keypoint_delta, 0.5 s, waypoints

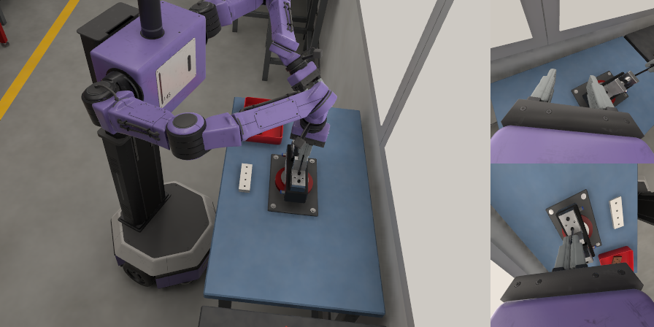R 230 909 809, 0 100 0, -95 0 30, 4. L 302 895 1026, 62 58 -54, -66 0 -75, 60. Base. Camera 1980, 5 76 64, 100 -7 0

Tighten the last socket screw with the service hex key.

R504501502487500524513500475 L500500500499500500500500500 B500500500
